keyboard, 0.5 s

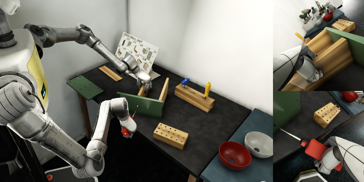R -62 958 847, -37 90 21, 85 42 -30, 0, tips 17 40 129, 24 57 131, 6 49 130, -11 57 130. L 59 893 1161, 5 100 0, -94 5 34, 10, tips 15 -31 134, 25 -57 135, 6 -57 135, -11 -57 132. Base. Camera 1736, 0 61 79, 100 0 0

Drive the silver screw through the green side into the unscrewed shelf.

L> x10
